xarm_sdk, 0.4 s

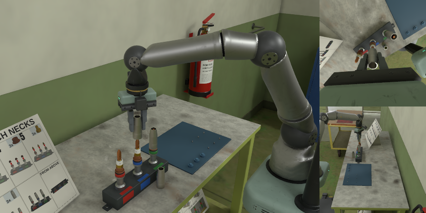R 439 392 1055, 0 0 -100, -51 -86 0, 28. Base. Camera -137 1036 1525, 55 -72 -42, -79 -61 2
arm.set_servo_cartesian([439.3, 392.5, 1054.6, -179.9, -0.2, -30.6])
arm.set_gripper_position(218)
base.move(0.0, 0.0, 0.0)

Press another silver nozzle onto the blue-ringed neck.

arm.set_servo_cartesian([440.2, 392.0, 1015.6, -179.9, -0.2, -30.6])
arm.set_gripper_position(0)
base.move(0.0, -0.2, 0.0)
